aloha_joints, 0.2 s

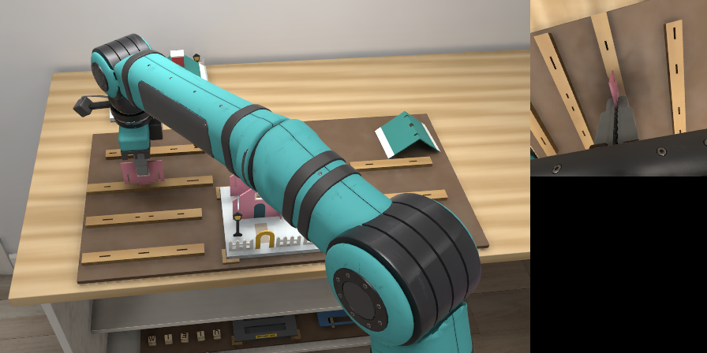R joints -50 23 80 0 77 123, 584 631 67, 0 0 -100, 95 30 0, 2. Camera -108 299 841, 67 10 -73, 18 -98 3
[-0.878, 0.395, 1.397, 0.002, 1.345, 2.143, 0.02]

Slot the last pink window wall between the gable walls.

[-0.871, 0.371, 1.383, 0.002, 1.383, 2.079, 0.00]
